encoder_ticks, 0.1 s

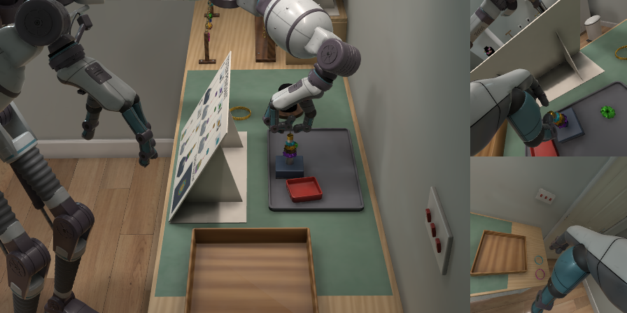R joints 104 58 -47 108 -113 96 -141, 730 -329 419, 0 0 -100, 100 0 0, 119, tips 21 -14 152, 30 130 154, 6 130 155. L joints 115 37 -98 62 126 -99 -121, 779 261 127, 1 -2 -100, 83 56 0, 9, tips 24 -37 132, 26 -78 135, 8 -54 93. Torso joints 448. Base. Camera 1518 -1173 1150, -44 70 -56, 85 52 -2
3236,2707,1514,3276,764,3143,446,119,21,-14,152,30,130,154,6,130,155,3355,2466,928,2759,3477,917,673,9,24,-37,132,26,-78,135,8,-54,93,448,0,0,2048

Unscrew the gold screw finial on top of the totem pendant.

3236,2707,1515,3276,764,3143,447,119,21,-14,152,30,130,154,6,130,155,3368,2405,888,2746,3368,794,400,10,24,-37,133,26,-79,135,8,-54,94,448,0,0,2048
